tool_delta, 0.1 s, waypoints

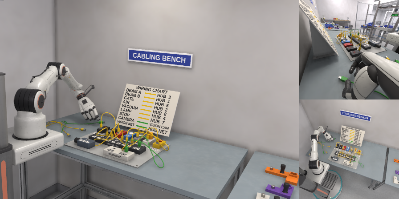R -335 640 2038, 48 86 16, 32 0 -95, 13, tips 24 42 155, 25 91 156, 9 62 105, -14 57 94, -30 56 84. Base. Camera 671, 1 22 97, 100 -6 0

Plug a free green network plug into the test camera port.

R500500501500500500501i500500501m500500499r500500499l500500500 B500500500
